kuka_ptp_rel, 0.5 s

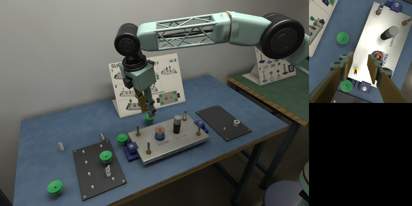R joints 31 56 42 -9 91 -42, 845 -549 170, -22 -4 -97, -20 98 0, 42. Torso joints 24. Base. Camera 1161 93 707, -39 -72 -57, -88 47 1

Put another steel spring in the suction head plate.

PTP_REL {A1 1.87, A2 -1.12, A3 1.98, A4 8.55, A5 -12.44, A6 27.95}
